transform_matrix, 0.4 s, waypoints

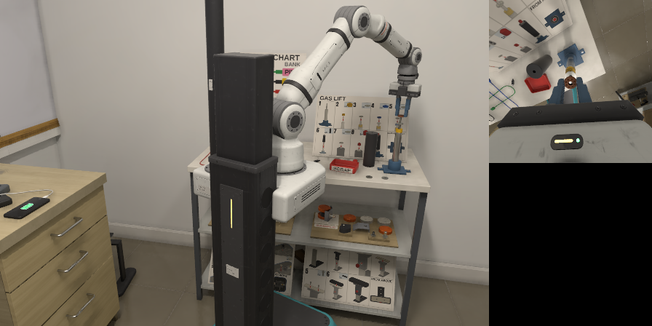R 661 -208 248, 0 1 -100, -2 -100 -1, 23. Base. Camera -992 -608 606, 76 55 -34, 58 -81 0
matrix: 1.000 -0.019 -0.002 0.661 -0.019 -1.000 0.008 -0.208 -0.002 -0.008 -1.000 0.248; gripper: 0.023
base: 0.000 0.000 0.000

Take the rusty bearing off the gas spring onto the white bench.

matrix: 1.000 -0.019 -0.004 0.651 -0.019 -1.000 0.009 -0.198 -0.004 -0.009 -1.000 0.280; gripper: 0.000
